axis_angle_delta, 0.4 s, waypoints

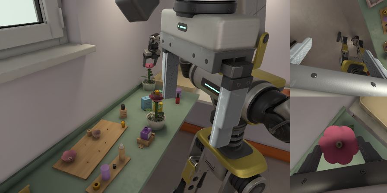R 9 -792 200, 3 -34 -94, -100 -8 0, 75. L 397 282 517, 0 0 -100, 0 -100 0, 110. Base. Camera 536 471 655, -32 -82 -46, -93 36 1

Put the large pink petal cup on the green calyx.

right position: 0.0 0.0 -0.7; gripper: 7.4
left position: 0.0 0.0 0.0
base: 0.0 0.0 0.0
